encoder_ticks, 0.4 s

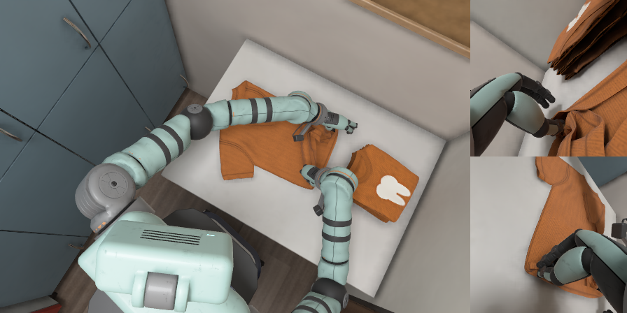R joints 40 18 -25 99 82 -117 -3, 472 -75 22, 10 -26 -96, 10 96 -25, 0, tips 11 33 104, 18 40 105, 3 39 105. L joints 65 18 -53 51 93 -30 -32, 655 -39 21, 28 -27 -92, -48 79 -38, 31, tips 12 -18 105, 18 -61 105, 3 -61 105. Torso joints 233. Base. Camera 174 -37 1146, 17 16 -97, 68 -74 0
2502,2252,1758,3171,2984,721,2017,0,11,33,104,18,40,105,3,39,105,2792,2254,1441,2624,3106,1710,1680,31,12,-18,105,18,-61,105,3,-61,105,233,0,0,2048

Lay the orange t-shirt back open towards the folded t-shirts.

2503,2252,1758,3171,2984,721,2017,0,17,65,86,14,18,92,5,28,98,2811,2210,1452,2563,3118,1711,1648,31,13,-18,105,18,-61,106,3,-61,105,232,0,0,2048
